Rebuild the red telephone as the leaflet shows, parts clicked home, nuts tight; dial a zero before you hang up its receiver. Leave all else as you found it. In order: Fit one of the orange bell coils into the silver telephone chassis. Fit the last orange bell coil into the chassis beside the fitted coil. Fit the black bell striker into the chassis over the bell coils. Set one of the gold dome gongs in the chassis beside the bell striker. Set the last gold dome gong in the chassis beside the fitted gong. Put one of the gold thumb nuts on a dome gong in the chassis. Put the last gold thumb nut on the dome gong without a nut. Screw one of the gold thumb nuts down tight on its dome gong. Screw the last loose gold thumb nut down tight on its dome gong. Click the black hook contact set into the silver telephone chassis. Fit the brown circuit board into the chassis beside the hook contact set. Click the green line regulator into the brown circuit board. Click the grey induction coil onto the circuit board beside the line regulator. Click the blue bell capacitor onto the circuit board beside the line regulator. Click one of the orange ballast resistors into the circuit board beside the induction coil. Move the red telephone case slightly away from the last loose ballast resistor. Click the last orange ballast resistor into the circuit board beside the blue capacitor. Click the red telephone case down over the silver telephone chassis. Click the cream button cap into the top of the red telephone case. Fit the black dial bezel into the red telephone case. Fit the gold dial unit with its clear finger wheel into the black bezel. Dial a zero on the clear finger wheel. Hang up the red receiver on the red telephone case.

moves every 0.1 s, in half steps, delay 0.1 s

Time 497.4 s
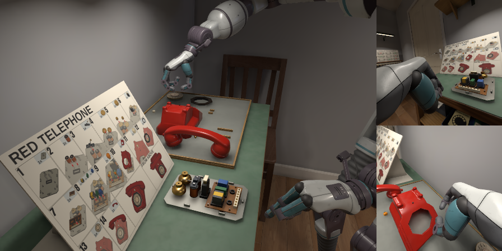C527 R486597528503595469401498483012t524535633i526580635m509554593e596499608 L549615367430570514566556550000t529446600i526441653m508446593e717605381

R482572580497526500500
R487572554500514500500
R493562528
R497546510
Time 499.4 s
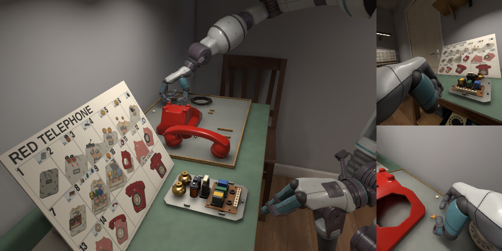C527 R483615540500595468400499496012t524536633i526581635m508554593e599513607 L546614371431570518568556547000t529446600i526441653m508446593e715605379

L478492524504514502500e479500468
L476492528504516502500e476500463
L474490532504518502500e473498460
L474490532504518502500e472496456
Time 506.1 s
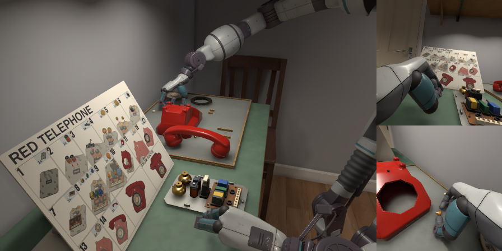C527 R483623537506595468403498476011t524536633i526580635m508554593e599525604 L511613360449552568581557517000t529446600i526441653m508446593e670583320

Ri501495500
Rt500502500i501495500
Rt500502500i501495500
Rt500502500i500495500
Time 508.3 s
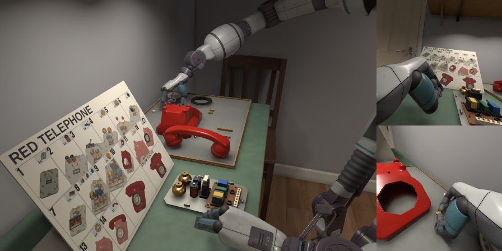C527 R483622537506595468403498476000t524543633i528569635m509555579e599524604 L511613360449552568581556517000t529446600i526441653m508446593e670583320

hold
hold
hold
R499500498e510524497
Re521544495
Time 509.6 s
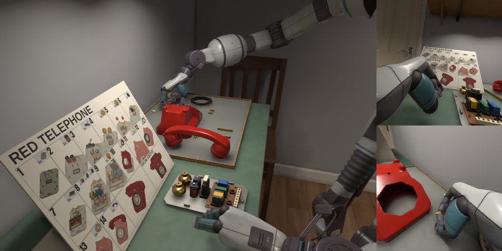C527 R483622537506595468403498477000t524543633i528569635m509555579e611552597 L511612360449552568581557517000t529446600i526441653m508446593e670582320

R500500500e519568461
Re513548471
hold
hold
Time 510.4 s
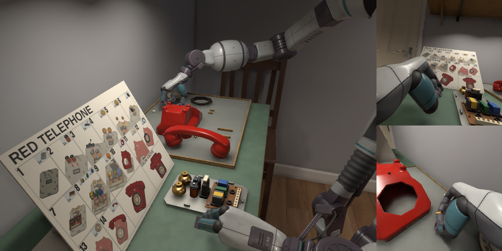C527 R483622537506595468403498476000t524543633i528569635m509556579e614562591 L511612360449552568581557517000t529446600i526441653m508446593e670583320

R500478500
R499466498
R500454497
R505430489
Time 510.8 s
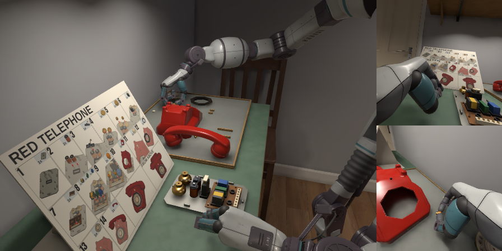C527 R483615537506595468403498476000t524543633i528569635m509556579e613559593 L511613360449552568581557517000t529446600i526441653m508446593e670583320

R507412475
R513406453504496502500
R521416427510490503500
R525436405514486505500
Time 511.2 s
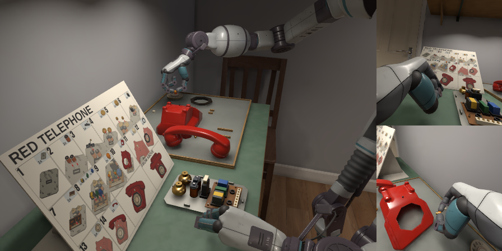C527 R485596527506596472404498473000t524543633i528569635m509556579e611551597 L511612360449552568581557517000t529446600i526441653m508446593e670583320

R528460390516482505500
R532484382518480507500
R534498381518478511500e460522470
R534506381518478511500e462538458
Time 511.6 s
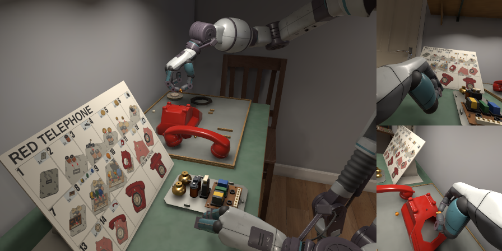C527 R492591503502599486409496459000t524543633i528569635m509556579e603551594 L511613360449552568581556517000t529446600i526441653m508446593e670583320

R534508381517476513500e459544451
R534508381518476514500
R536512380518478514500
R534508381516478515500
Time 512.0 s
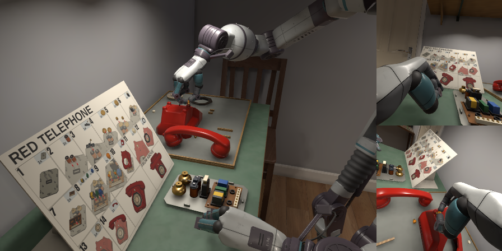C527 R499593478493600500417494444000t524543633i528569635m509556579e593562582 L511613360449552568581557517000t529446600i526441653m508446593e670583320

R535510382515478517500
R535512382515478517500
R537512381515478517500
R537510381513478518500
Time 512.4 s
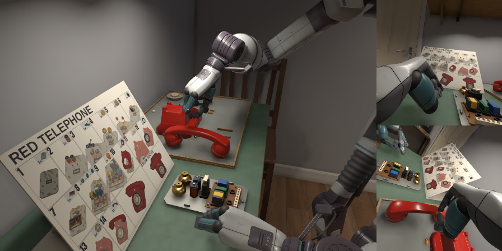C527 R506596453480598510428493431000t524543633i528569635m509556579e586573565 L511612360449552568581557517000t529446600i526441653m508446593e670583320

R535510382511478519500
R536512384511478519500
R536512384511478519500
R536512384511476522500
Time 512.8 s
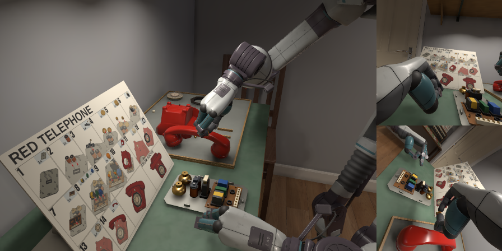C527 R513598427465593514442491419000t524543633i528569635m509556579e580582545 L511613360449552568581557517000t529446600i526441653m508446593e670583320

R536514384508476521500
R536518387507480520500
R534522388506482518500e491524417
R532532392503484515500e498522422
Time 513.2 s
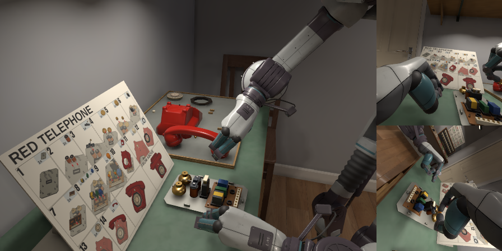C527 R520601402449585514457489411000t524543633i528569635m509556579e578588526 L511613360449552568581557517000t529446600i526441653m508446593e670583320

R529544402503488510500e508524427
R521552427e517522445
R512554456e519518469
R506546481e517512490
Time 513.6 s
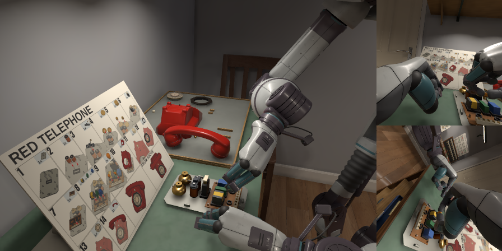C527 R524611386445582513462489408000t524543633i528569635m509556579e581593514 L511613360449552568581557517000t529446600i526441653m508446593e670583320

R502534496e511506502
R500520500
R501514502
R500506500
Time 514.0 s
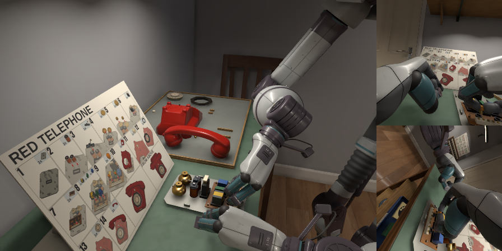C527 R524616385445583512462488408000t524543633i528569635m509556579e582594514 L511613360449552568581556517000t529446600i526441653m508446593e670583320

hold
hold
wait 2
R497502502503498500500
R494506502507498500500
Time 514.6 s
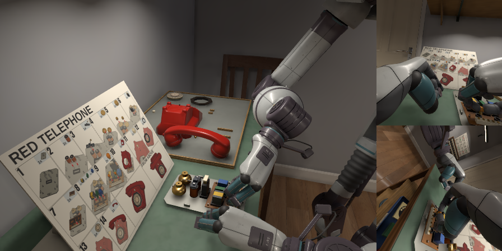C527 R524617385445583512462488408000t524543633i528569635m509556579e582594514 L511613360449552568581556517000t529446600i526441653m508446593e670583320

R491506502507498500500
R494504499506498501500
R496504501
R498504501
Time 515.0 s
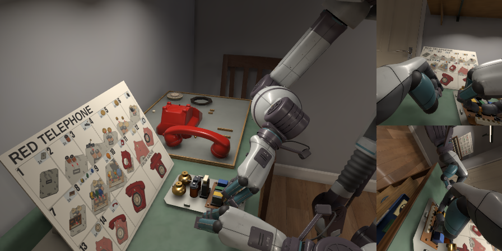C527 R523618385444582515464492407000t524543633i528569635m509556579e581593513 L511613360449552568581556517000t529446600i526441653m508446593e670583320

R498504501
R497502500
R497500500
R497500502
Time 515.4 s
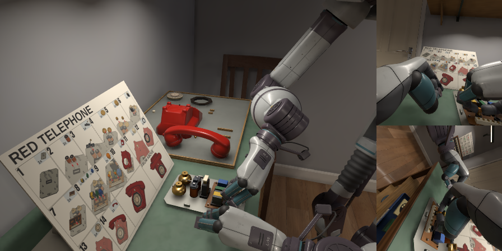C527 R522618385444582515464492407000t524543633i528569635m509556579e581593513 L511612360449552568581557517000t529446600i526441653m508446593e670583320

hold
hold
R500502500
R500504500
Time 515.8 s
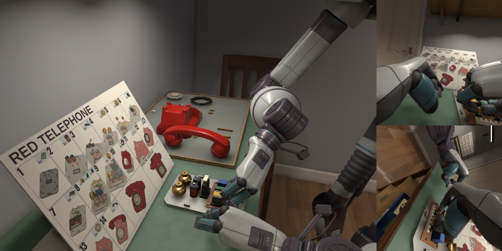C527 R522618386444582515464492407000t525543633i528569635m509556579e581593513 L511612360449552568581557517000t529446600i526441653m508446593e670583320

R500504500
hold
R500502500
hold
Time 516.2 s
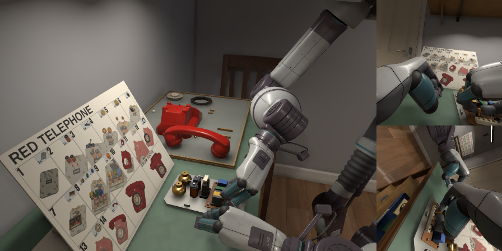C527 R522619386444582515463492407000t525543633i528569635m509556579e581593513 L511612360449552568581557517000t529446600i526441653m508446593e670583320

hold
hold
R502500499
R503500498
R504500499
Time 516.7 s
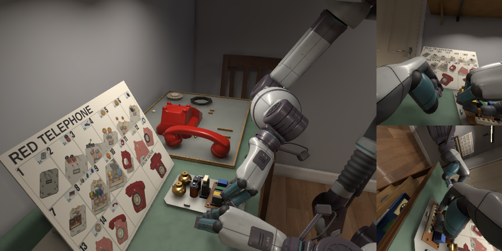C527 R523619385444582515463492407000t525543633i528569635m509556579e581593513 L511613360449552568581556517000t529446600i526441653m508446593e670583320

R504500499
hold
hold
hold
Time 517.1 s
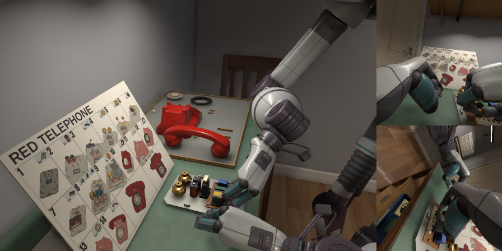C527 R523619385444582515463492407000t525543633i527569635m509556579e581593513 L511612360449552568581557517000t529446600i526441653m508446593e670583320

hold
Rt501503499i501497499
Rt500501500i500499500
Rt500499500i500501500
hold
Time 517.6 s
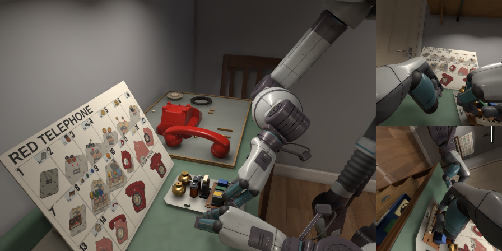C527 R523619385444582515464492407000t524542633i527570636m509556579e581593513 L511612360449552568581557517000t529446600i526441653m508446593e670583320

Rt500499500
Rt500499500i500501500
Rt500497500i499503500
Rt500496500i499504500
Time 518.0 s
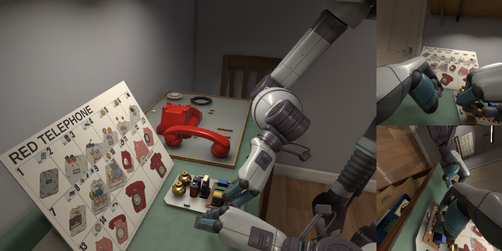C527 R523619385444582515464492407003t524541633i527572635m509556579e581593513 L511612360449552568581557517000t529446600i526441653m508446593e670583320

Rm500500501
Rt500500499i500503500m500499506
R500498500t500502500m500498509
R500490500m500498509
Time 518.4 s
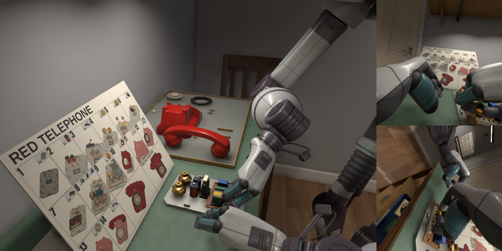C527 R523619385444582515464492407006t524539633i527576635m509555584e581593513 L511613360449552568581557517000t529446600i526441653m508446593e670583320

R500484500m500500507
R500480500m500500505
R500480500
Rm500500502
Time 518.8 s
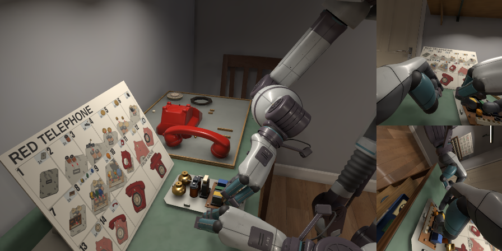C527 R523615385444582515464492407005t524540633i527576635m509554592e580593512 L511612360449552568581557517000t529446600i526441653m508446593e670583320

R500496500
hold
hold
R500500500497500490500t500502500i500498500
R498500501492498479500t500505500i500495500
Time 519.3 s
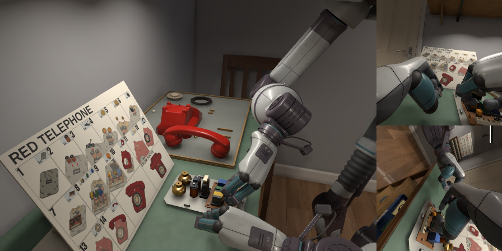C527 R523615385445582515463493407005t524540633i527576635m509554593e580592512 L511613360449552568581556517000t529446600i526441653m508446593e670583320

R497498502488498469500
R495500504486498463500t500504500i501495500
R497500502485496459500t500503500i501495500
R497500502483496460500t500503500i501495500
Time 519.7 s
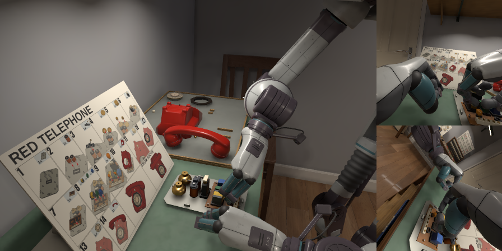C527 R524615385466594506463493407000t524545633i527571636m509554593e577590515 L511612360449552568581557517000t529446600i526441653m508446593e670583320

R494500502484498462500t499503500i500495500
R495502504486498463500t500504500
R496504501490498473500t500504500
R498508501493498483500t500500499
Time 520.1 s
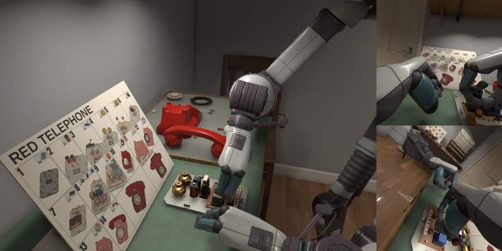C527 R524616385492600495463493407000t524548634i528566636m509554593e575589516 L511613360449552568581557517000t529446600i526441653m508446593e670583320

R500514500t500501498i500497498m500500498
R500520500m500500496
R500520500t501502499
R501522502i500498500m500500496
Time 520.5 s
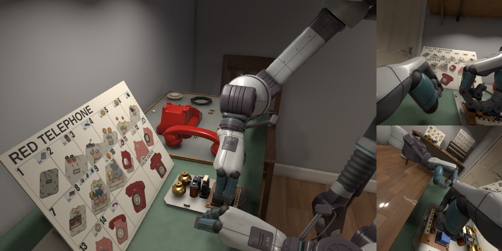C527 R524618385497600493464492407000t524548632i528565634m509554590e576589517 L511612360449552568581557517000t529446600i526441653m508446593e670582320

R501530502502500499500t501504499i501497499m500500496
R501536502m500500496
Rm500500496
R501532502m500500496
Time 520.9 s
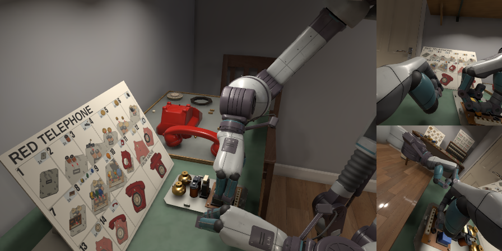C527 R524619385497600492464492407000t524549631i529565633m509554585e576589517 L512612361449552568581557517000t529446600i526441653m508446593e670583321

Rm500500496
hold
R501528502m500501498
R501514502t500501502i499500502m500500502
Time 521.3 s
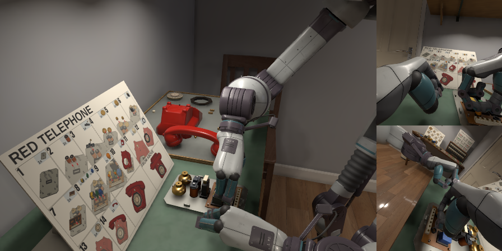C527 R524619385497600492464492407000t524549631i529565632m509554581e576589517 L512613360449552568581557517000t529446600i526441653m508446593e670583320

R500496500t500496502i498506502m500500507
R500480500t500493502i498510502m500501509
R500466500t500493502m500500504
R500472500m500500503
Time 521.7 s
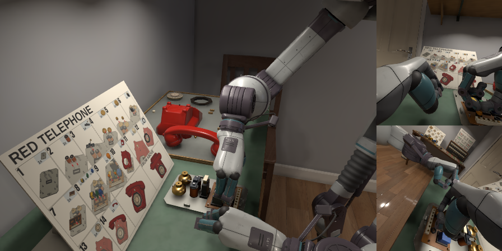C527 R524617385498600493464493407000t524544633i527572635m509555588e575588517 L511613360449552568581556517000t529446600i526441653m508446593e670583320

Rt500498500m500500503
hold
Rm500500503
Ri500501500
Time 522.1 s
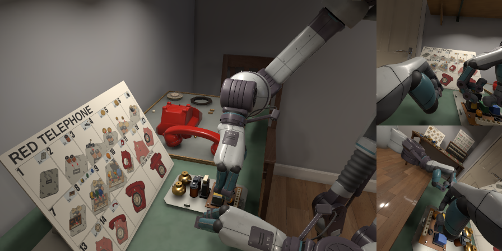C527 R524614385497600493464493407003t524542633i527575635m509555591e575588516 L511612360449552568581557517000t529446600i526441653m508446593e670582320

hold
hold
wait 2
R501488502
R499470506
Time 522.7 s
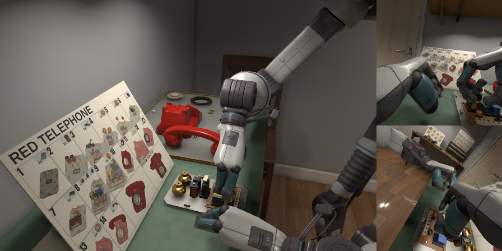C527 R524613385497600493464493407003t524541633i527576635m509554592e574588517 L511612360449552568581557517000t529446600i526441653m508446593e670583320

R493442515500502500500
R490424530500506500500
R483418555500516500500
R476426579502528499500
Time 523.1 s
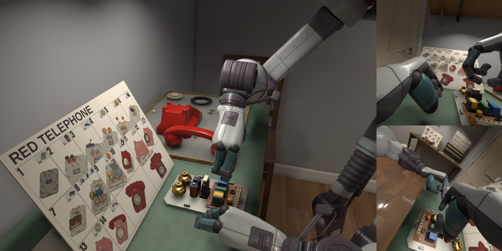C527 R522598392496600493458492409003t524541633i527576635m509554592e571584521 L511612360449552568581557517000t529446600i526441653m508446593e670582320

R469444597502540499500
R465460608502548499500
R464474610503552498500
R463482612503552498500
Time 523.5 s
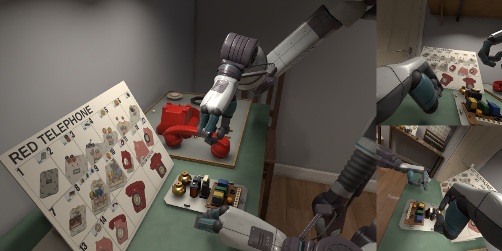C527 R515588414495600495431493428003t524541633i527576635m509554592e574583533 L511612360449552568581557517000t529446600i526441653m508446593e670583320

R462488614503552498500e525494558
R464490616503552500500e524492557
R462490614503552500500
R462490614503552498500
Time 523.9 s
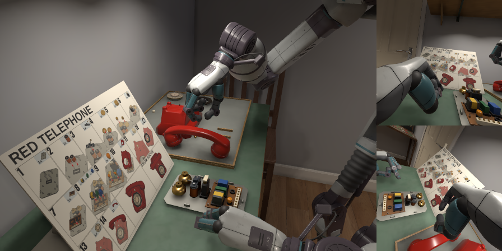C527 R507585439495600497409494459003t524541633i527576635m509554592e580582545 L511613360449552568581556517000t529446600i526441653m508446593e670583320

R461488616503552498500
R461490616503552498500
R461490616504554499500
R461490616503552500500
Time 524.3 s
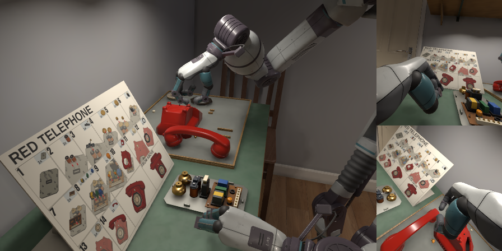C527 R499582464496600499400496497003t524541633i527576635m509554592e584581552 L511612360449552568581557517000t529446600i526441653m508446593e670583320

R461496616502548499500e512488531
R462504614503544498500e512486533
R466516602504530499500e519488536
R473530585503518500500e527492537
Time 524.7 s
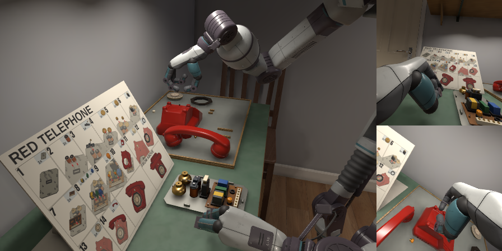C527 R491583488497600500404497527003t524541633i527576635m509554592e588579559 L511612360449552568581557517000t529446600i526441653m508446593e670582320

R481534556
R492532526
R498522507
hold
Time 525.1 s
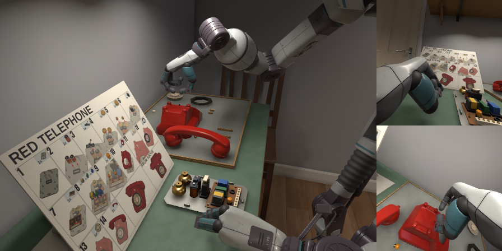C527 R489589495496600501405496530003t524541633i527576635m509554592e592578563 L511612360449552568581557517000t529446600i526441653m508446593e670583320

R500500500
hold
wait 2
Rt500499502i499502503m500500501
Rt501491509i498512513m499501514
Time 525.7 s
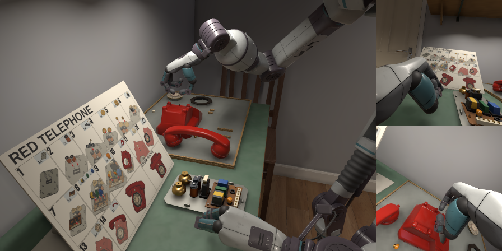C527 R489589495496600501405496530004t524541633i526576636m509554593e592578563 L511612360449552568581557517000t529446600i526441653m508446593e670583320

Rt500472519i497531519m498512538
Rt501459519i501544515m496546556
Rt500460510i503536506m497571546
Rt498471500i506520499m499563522
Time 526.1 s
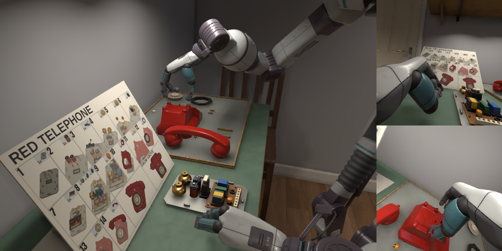C527 R489589495496600501405496530086t525501655i526621655m505595651e592578563 L511612360449552568581557517000t529446600i526441653m508446593e670583320

Rt497485497i504509498m501531503
Rm501512499
hold
R500502500t499504501i500496501m500498500
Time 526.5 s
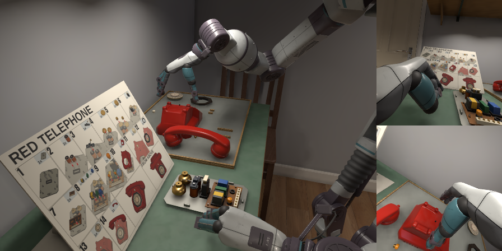C527 R489589495496600501405496530119t522487652i529630653m506629654e592578563 L511612360449552568581557517000t529446600i526441653m508446593e670583320

R501514502m500496500
R501528502
R501546502
R502558503
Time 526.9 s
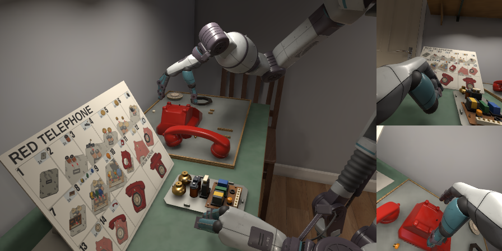C527 R489594496496600501405496530114t521491653i529626655m506626654e595580563 L511612360449552568581556517000t529446600i526441653m508446593e670583320

R504556502
R501542502
R500528500
R500518500
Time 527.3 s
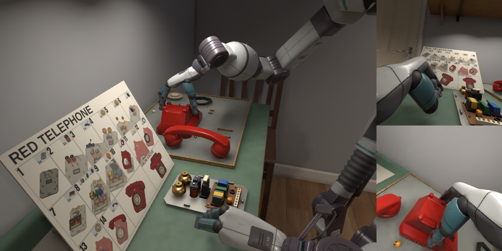C527 R489604496496600501405496530114t521491653i529626655m506626654e599582563 L511612360449552568581557517000t529446600i526441653m508446593e670583320

R500510500
hold
hold
Rt500504500i500497500m500497500
Rt500506500i500495500m500495500
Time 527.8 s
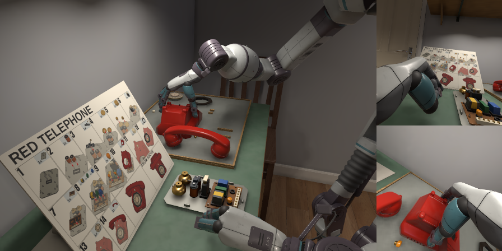C527 R489605496496600501405496530112t521492653i529625655m506625654e600583563 L511612360449552568581557517000t529446600i526441653m508446593e670583320

Rt500506500i500495500m500495500
Rt500505500i501496500m500495500
Rt500506500i501495500m500495500
Rt500501500m500495500
